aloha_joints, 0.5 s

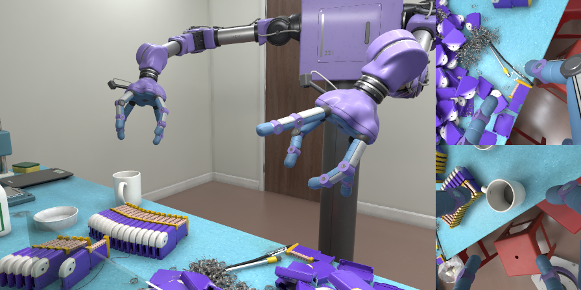R joints -15 88 97 -108 56 4, 576 -598 958, 46 6 -89, -87 22 -44, 137, tips 0 -78 179, 79 0 179, 0 79 179, -79 0 179. L joints 50 -15 48 50 -94 86, 789 -67 932, 23 -56 -79, -70 -66 27, 61, tips 0 44 179, 145 0 159, 0 -36 179, -145 0 159. Camera 1426 -2 1100, -92 -36 -18, -36 93 -1
[0.875, -0.266, 0.844, 0.875, -1.647, 1.505, 0.31, 0.000, 0.044, 0.179, 0.145, 0.000, 0.159, 0.000, -0.036, 0.179, -0.145, 0.000, 0.159, -0.263, 1.543, 1.695, -1.884, 0.972, 0.071, 0.70, 0.000, -0.078, 0.179, 0.079, 0.000, 0.179, 0.000, 0.079, 0.179, -0.079, 0.000, 0.179]

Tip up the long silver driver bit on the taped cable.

[0.790, -0.256, 0.749, 0.841, -1.279, 1.093, 0.24, 0.000, 0.036, 0.179, 0.146, 0.000, 0.158, 0.000, -0.032, 0.179, -0.146, 0.000, 0.158, -0.206, 1.349, 1.672, -2.051, 0.917, -0.453, 0.71, 0.000, -0.078, 0.179, 0.079, 0.000, 0.179, 0.000, 0.079, 0.179, -0.079, 0.000, 0.179]
